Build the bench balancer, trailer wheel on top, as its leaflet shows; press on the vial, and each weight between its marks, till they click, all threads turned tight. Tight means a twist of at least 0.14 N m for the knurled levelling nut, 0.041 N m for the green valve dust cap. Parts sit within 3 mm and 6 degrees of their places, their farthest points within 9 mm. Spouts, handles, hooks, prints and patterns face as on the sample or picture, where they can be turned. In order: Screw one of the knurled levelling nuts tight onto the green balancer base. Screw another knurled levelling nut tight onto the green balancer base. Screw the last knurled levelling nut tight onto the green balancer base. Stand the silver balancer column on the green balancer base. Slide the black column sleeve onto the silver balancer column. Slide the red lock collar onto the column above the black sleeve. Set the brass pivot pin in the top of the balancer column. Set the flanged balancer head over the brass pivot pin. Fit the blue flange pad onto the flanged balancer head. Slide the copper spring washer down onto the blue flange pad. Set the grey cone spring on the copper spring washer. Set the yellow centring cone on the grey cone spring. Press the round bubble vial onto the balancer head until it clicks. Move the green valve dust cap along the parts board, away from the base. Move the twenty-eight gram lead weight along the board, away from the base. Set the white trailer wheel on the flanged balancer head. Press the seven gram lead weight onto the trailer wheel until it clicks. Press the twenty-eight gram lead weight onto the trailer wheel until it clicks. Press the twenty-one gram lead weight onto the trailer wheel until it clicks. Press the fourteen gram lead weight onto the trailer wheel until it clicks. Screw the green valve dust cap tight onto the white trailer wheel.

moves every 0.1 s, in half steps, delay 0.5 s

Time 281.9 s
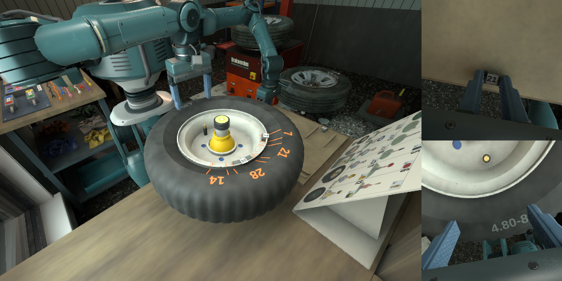C541 R482574383500600499417499444091e426521333 L554626442500600500424500435023e539539508

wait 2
R488500490500486500500 L499478496
R478500478500474500500 L498454490
R470500469500466498500 L491434471500498500500
R468500469500464498500 L485424450502496500500
R470500471500466500500 L482420432502496500500
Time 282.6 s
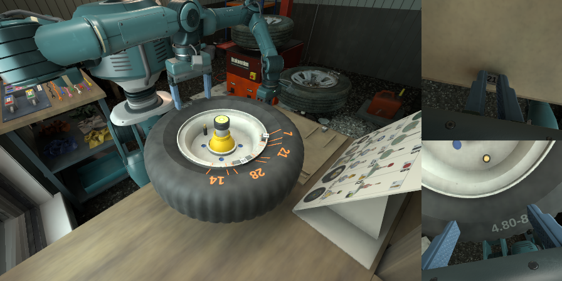C541 R482574383500600499417499444091e426521333 L554626442500600500424500435015e539539508

R473500472500470500500 L481420426500496500500
R483500483500480500500 L481420426500496500500
L479422429500494500500
L481424428
